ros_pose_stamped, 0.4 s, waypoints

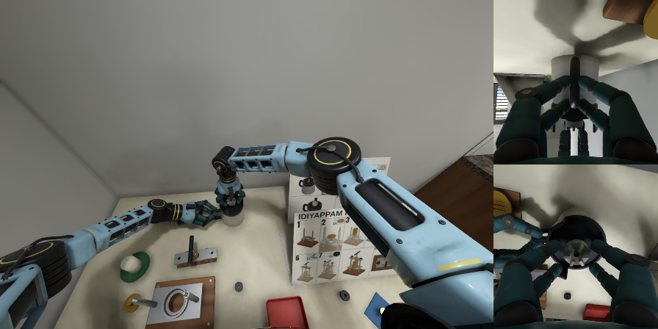R 509 21 152, -1 0 -100, 17 -99 0, 38, tips 18 -27 131, 19 27 131, -19 27 132, -19 -27 131. L 497 107 68, 14 -85 -50, 99 16 0, 6, tips 18 10 131, 19 -12 130, -19 -13 130, -19 10 130. Base. Head -6 46. Camera 135 -7 734, 69 -7 -72, -10 -99 0
right_pose: {position: {x: 0.5091, y: 0.0210, z: 0.1518}, orientation: {x: -0.997, y: -0.083, z: 0.003, w: 0.000}}
right_gripper: {position: 0.0376}
right_thumb: {thumb_x: 0.0183, thumb_y: -0.0270, thumb_z: 0.1308}
right_index: {index_x: 0.0186, index_y: 0.0268, index_z: 0.1308}
right_middle: {middle_x: -0.0186, middle_y: 0.0271, middle_z: 0.1315}
right_ring: {ring_x: -0.0186, ring_y: -0.0272, ring_z: 0.1308}
left_pose: {position: {x: 0.4970, y: 0.1067, z: 0.0681}, orientation: {x: 0.560, y: 0.662, z: -0.324, w: 0.379}}
left_gripper: {position: 0.0056}
left_thumb: {thumb_x: 0.0183, thumb_y: 0.0098, thumb_z: 0.1308}
left_index: {index_x: 0.0186, index_y: -0.0120, index_z: 0.1303}
left_middle: {middle_x: -0.0186, middle_y: -0.0128, middle_z: 0.1303}
left_ring: {ring_x: -0.0186, ring_y: 0.0097, ring_z: 0.1303}
base: {forward: 0.0000, left: 0.0000, turn_left: 0.000}
head: {pan: -0.101, tilt: 0.798}

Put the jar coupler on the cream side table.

right_pose: {position: {x: 0.5089, y: 0.0206, z: 0.1400}, orientation: {x: -0.949, y: 0.316, z: 0.004, w: 0.000}}
right_gripper: {position: 0.0258}
right_thumb: {thumb_x: 0.0183, thumb_y: -0.0196, thumb_z: 0.1298}
right_index: {index_x: 0.0186, index_y: 0.0180, index_z: 0.1293}
right_middle: {middle_x: -0.0186, middle_y: 0.0170, middle_z: 0.1290}
right_ring: {ring_x: -0.0186, ring_y: -0.0178, ring_z: 0.1294}
left_pose: {position: {x: 0.4969, y: 0.1067, z: 0.0682}, orientation: {x: 0.560, y: 0.660, z: -0.324, w: 0.381}}
left_gripper: {position: 0.0000}
left_thumb: {thumb_x: 0.0178, thumb_y: -0.0163, thumb_z: 0.1158}
left_index: {index_x: 0.0196, index_y: 0.0309, index_z: 0.0924}
left_middle: {middle_x: -0.0181, middle_y: 0.0297, middle_z: 0.0978}
left_ring: {ring_x: -0.0176, ring_y: -0.0323, ring_z: 0.0894}
base: {forward: -0.0001, left: -0.0001, turn_left: 0.000}
